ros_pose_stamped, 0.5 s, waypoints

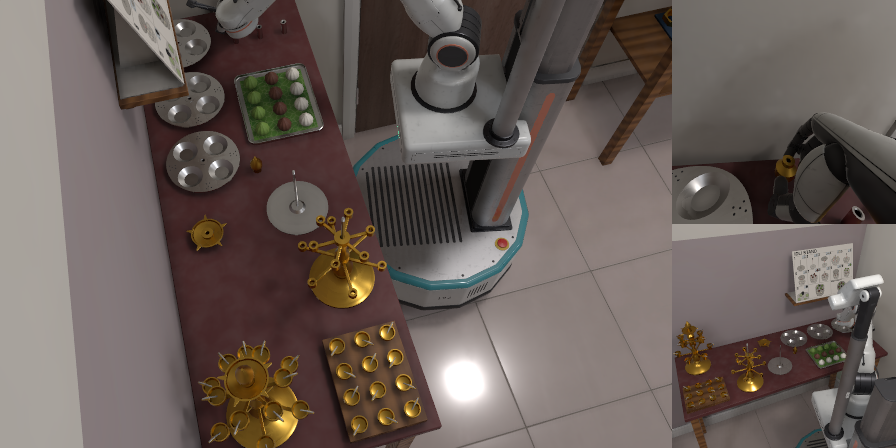R 638 -337 23, 33 -31 -89, -31 -93 21, 16, tips 24 39 154, 24 91 156, 9 63 90, -14 59 80, -31 59 73. Base. Camera 413 1077 1358, -3 -47 -88, -100 7 0
pose: {position: {x: 0.6384, y: -0.3374, z: 0.0226}, orientation: {x: 0.963, y: -0.133, z: 0.191, w: 0.137}}
gripper: {position: 0.0163}
thumb: {thumb_x: 0.0239, thumb_y: 0.0394, thumb_z: 0.1543}
index: {index_x: 0.0245, index_y: 0.0912, index_z: 0.1562}
middle: {middle_x: 0.0091, middle_y: 0.0627, middle_z: 0.0895}
ring: {ring_x: -0.0141, ring_y: 0.0590, ring_z: 0.0802}
little: {little_x: -0.0309, little_y: 0.0590, little_z: 0.0728}
base: {forward: 0.0000, left: 0.0000, turn_left: 0.000}

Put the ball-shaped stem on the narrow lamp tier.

pose: {position: {x: 0.6222, y: -0.2839, z: 0.0727}, orientation: {x: 0.966, y: -0.109, z: 0.195, w: 0.130}}
gripper: {position: 0.0017}
thumb: {thumb_x: 0.0250, thumb_y: 0.0478, thumb_z: 0.1512}
index: {index_x: 0.0256, index_y: 0.0834, index_z: 0.1534}
middle: {middle_x: 0.0091, middle_y: 0.0635, middle_z: 0.0889}
ring: {ring_x: -0.0150, ring_y: 0.0613, ring_z: 0.0791}
little: {little_x: -0.0305, little_y: 0.0591, little_z: 0.0722}
